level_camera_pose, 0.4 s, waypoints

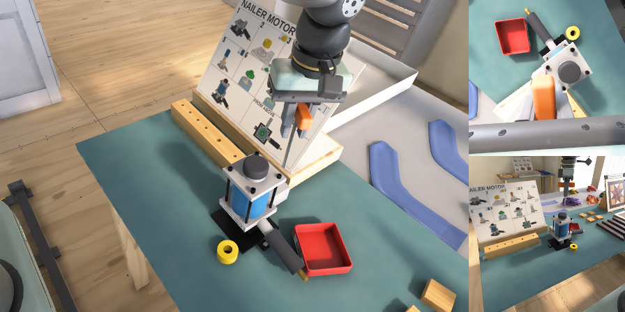R 135 358 428, 0 100 0, -99 0 -10, 19. Camera 1474, 7 71 70, 100 -9 0
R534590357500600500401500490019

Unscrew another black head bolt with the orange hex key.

R534593357500600500426500567000
